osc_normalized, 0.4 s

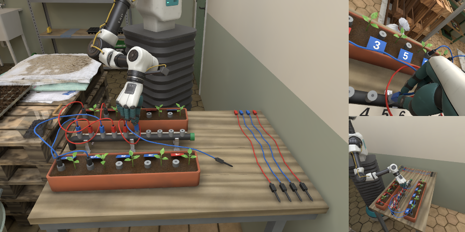R 387 -494 120, 1 0 -100, 48 -88 0, 0, tips 15 39 124, 16 55 125, 6 43 74, -10 41 66, -21 39 59. Base. Camera 978 -890 586, -60 60 -53, 70 71 1

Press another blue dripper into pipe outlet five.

[-0.004, 0.012, -0.077, 0.000, 0.000, 0.000, 1.00, 0.000, -0.020, 0.009, -0.001, 0.020, 0.008, 0.000, 0.001, -0.026, 0.001, -0.001, -0.027, 0.005, 0.003, -0.020, 0.000, 0.000, 0.000]
